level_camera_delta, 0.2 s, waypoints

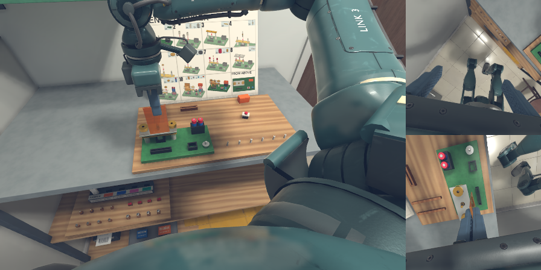R -110 272 350, 0 100 0, 20 0 -98, 2. L -360 101 68, 0 100 0, 76 0 65, 110. Base. Head -40 46. Camera 441, 0 72 70, 100 0 0

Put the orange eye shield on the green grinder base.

R496532486499502500499 L500500500 B500500500
